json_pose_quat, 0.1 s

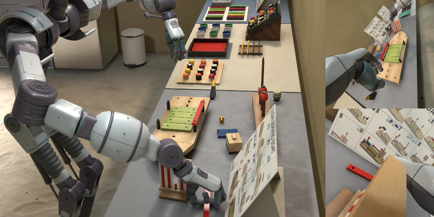R 847 -428 0, 0 0 -100, 99 16 0, 4, tips 24 39 133, 28 72 135, 9 54 85. L 506 290 255, 1 0 -100, -74 67 -1, 29, tips 21 -34 154, 33 -83 155, 9 -83 154. Base. Camera 1179 -1624 1000, -33 83 -45, 94 34 -6
{"right": {"position": [0.847, -0.428, 0.000], "rotation": [0.001, 0.648, 0.761, 0.002], "gripper": 0.004, "thumb": [0.024, 0.039, 0.133], "index": [0.028, 0.072, 0.135], "middle": [0.009, 0.054, 0.085]}, "left": {"position": [0.506, 0.290, 0.255], "rotation": [0.004, -0.403, 0.915, -0.004], "gripper": 0.029, "thumb": [0.021, -0.034, 0.154], "index": [0.033, -0.083, 0.155], "middle": [0.009, -0.083, 0.154]}, "base": [0.000, 0.000, 0.000]}

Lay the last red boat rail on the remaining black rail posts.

{"right": {"position": [0.847, -0.428, 0.026], "rotation": [0.002, 0.648, 0.761, 0.002], "gripper": 0.000, "thumb": [0.025, 0.047, 0.130], "index": [0.029, 0.064, 0.131], "middle": [0.009, 0.054, 0.082]}, "left": {"gripper": 0.030, "thumb": [0.021, -0.033, 0.154], "middle": [0.009, -0.083, 0.155]}}
